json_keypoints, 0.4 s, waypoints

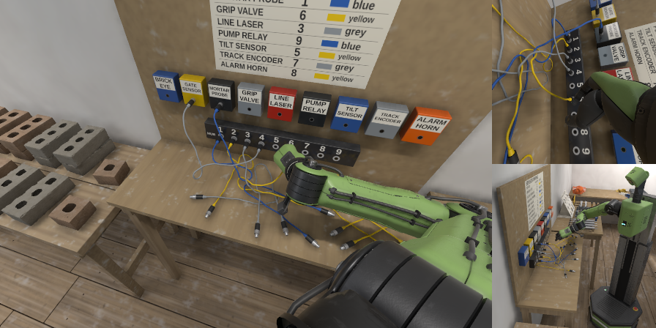R 415 -423 960, 13 -67 -73, 99 1 17, 15, tips 15 26 124, 15 68 126, 7 44 75, -10 40 66. Base. Head -34 46. Camera 117 -46 1444, 58 -39 -72, -56 -83 0
{"arm": {"points": [399.7, -342.6, 1048.3, 398.3, -422.8, 957.4, 432.6, -422.5, 963.3], "thumb": [15.0, 26.0, 124.5], "index": [15.0, 67.8, 125.6], "middle": [6.5, 43.8, 74.6], "ring": [-9.9, 40.0, 66.4]}, "base": [0.0, 0.0, 0.000], "head": [-0.599, 0.800]}

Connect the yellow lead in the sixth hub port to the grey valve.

{"arm": {"points": [399.3, -342.0, 1023.7, 398.6, -422.8, 933.4, 432.4, -422.5, 939.4], "thumb": [14.6, 25.3, 124.4], "index": [15.1, 67.4, 125.6], "middle": [6.5, 43.0, 74.2], "ring": [-10.0, 40.0, 65.9]}, "head": [-0.595, 0.798]}
